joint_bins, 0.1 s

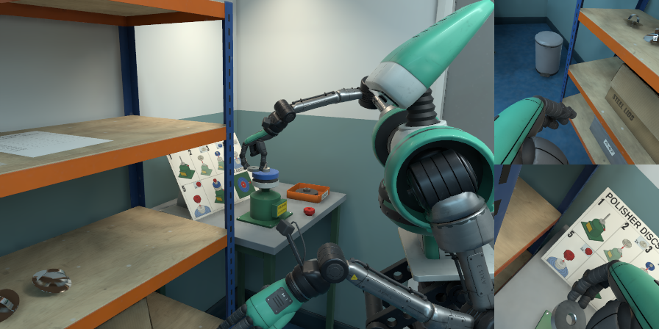R joints -15 116 25 115 77 -57 63, 532 -333 225, 1 0 -100, 96 -27 1, 40, tips 15 17 125, 24 72 126, 6 72 126, -10 42 56, -22 42 51. L joints -18 5 21 144 16 -69 67, 415 304 76, 53 -47 -71, -54 -83 16, 96, tips 15 12 123, 21 -106 124, 4 -106 125, -13 -107 122, -28 -104 102. Torso joints 205. Base. Camera 247 1007 569, 22 -95 -24, -97 -22 0

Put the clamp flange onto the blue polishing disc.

142 114 122 124 128 120 111 65 128 130 127 128 127 128 128 128 128 128 129 128 128 128 128 128 128 128 128 128 128 128 255 128 128 128 128 128 128 128 128 128 128 128 128 128 128 128 128 128 128 128
